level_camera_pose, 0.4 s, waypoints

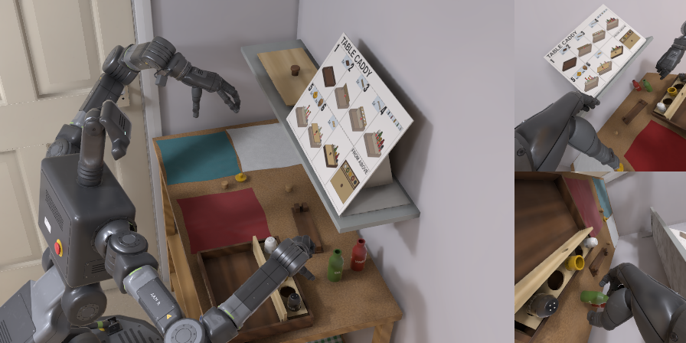R 159 1338 1206, 52 84 15, -28 0 96, 34, tips 15 13 124, 15 80 125, 6 44 74, -10 40 66, -22 39 59. L -93 1076 1543, 26 97 -3, -96 26 10, 96, tips 15 12 123, 21 -106 124, 4 -106 125, -13 -107 122, -28 -104 102. Base. Camera 1468, 1 64 77, 100 -2 0
R540834551552584515472500596034t500500500i500500500m500500500r500500500l500500500 L477769636526597497404526510096t500500500i500500500m500500500r500500500l500500500 B500500500

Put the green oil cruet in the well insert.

R554836568564575519472499596034t500501500i500501500
